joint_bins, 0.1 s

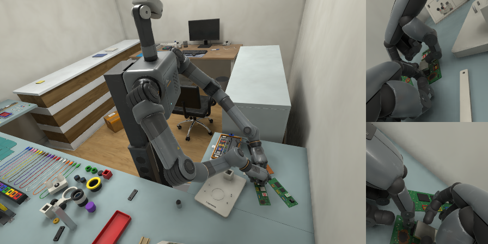R joints 30 40 -79 85 -10 -54 104, 547 -137 17, 13 0 -99, 98 -16 13, 8, tips 17 29 108, 25 62 109, 6 45 64, -14 43 56. L joints 41 20 -68 61 95 -24 -56, 545 -46 -6, 7 -22 -97, -31 92 -23, 0, tips 35 -77 94, 30 -110 121, 6 -40 64, -13 -37 59. Torso joints 791. Base. Camera 386 -788 877, -24 78 -58, 97 20 -12

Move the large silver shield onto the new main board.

132 130 124 130 132 129 126 0 128 128 128 128 128 128 128 128 128 128 128 128 129 132 125 135 124 129 135 0 128 128 128 128 128 128 128 128 128 128 128 128 129 128 128 128
